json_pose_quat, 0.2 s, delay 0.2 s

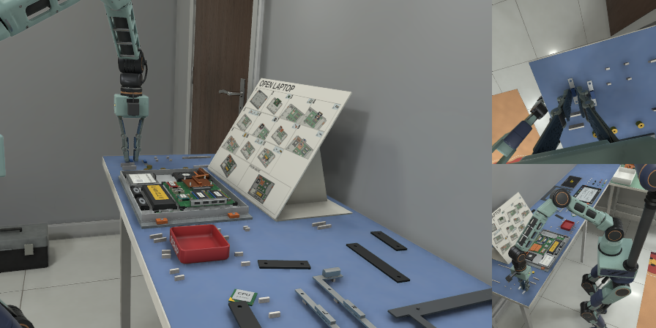R 524 241 17, 0 0 -100, 95 -31 0, 15. Base. Camera -89 -987 329, 65 73 -23, 76 -65 7
{"arm": {"position": [0.524, 0.241, 0.017], "rotation": [0.000, -0.810, -0.586, -0.003], "gripper": 0.015}, "base": [0.000, 0.000, 0.000]}

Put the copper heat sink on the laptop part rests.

{"arm": {"position": [0.526, 0.208, 0.060], "rotation": [0.000, -0.810, -0.587, -0.003]}}
